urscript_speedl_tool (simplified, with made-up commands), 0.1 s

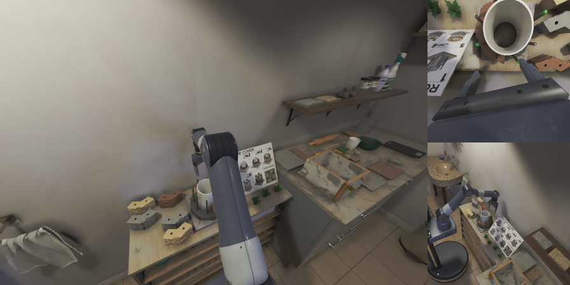R -54 590 619, 9 99 -10, -76 0 -65, 88. Base. Camera 829, 0 54 84, 100 0 0

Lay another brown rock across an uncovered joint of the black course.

speedl(in_tool([-0.138, 0.194, -0.020, 0.25, -0.17, -1.96]), a=5)
rq_move(50)
set_base([0.000, 0.000, 0.00])
